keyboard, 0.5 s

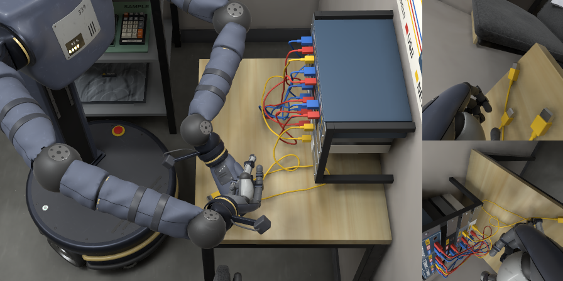R 63 1170 703, 26 -9 96, 36 93 -1, 15, tips 14 25 124, 15 67 125, 6 44 74, -10 40 66, -21 39 59. L 43 1360 727, 47 87 13, -27 1 96, 16, tips 17 -25 107, 17 -68 108, 6 -43 74, -10 -40 66, -22 -39 59. Camera 1394, -2 84 55, 100 3 0

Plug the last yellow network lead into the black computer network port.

R> x1 L> a3 f25 w8 q2 x5 thumb 0 -4 0 index 0 4 0
